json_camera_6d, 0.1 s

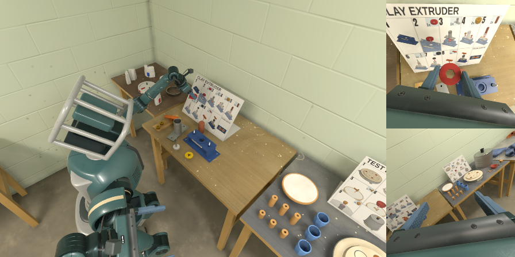R -74 269 540, 90 0 44, 26 80 -54, 110. L -2 -210 1295, 51 45 73, 38 65 -66, 51. Base. Camera 1022, 2 -72 -70
{"right": {"position": [-0.074, 0.269, 0.540], "rotation": [0.359, -0.595, -0.719, 0.260, 0.804, -0.535], "gripper": 0.110}, "left": {"position": [-0.002, -0.210, 1.295], "rotation": [0.772, -0.613, -0.165, 0.377, 0.652, -0.658], "gripper": 0.051}, "base": [0.000, 0.000, 0.000]}

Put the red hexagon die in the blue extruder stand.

{"right": {"position": [-0.074, 0.269, 0.540], "rotation": [0.358, -0.595, -0.719, 0.261, 0.804, -0.535], "gripper": 0.110}, "left": {"position": [0.010, -0.151, 1.280], "rotation": [0.746, -0.656, -0.112, 0.456, 0.627, -0.632], "gripper": 0.045}, "base": [0.000, 0.000, 0.000]}
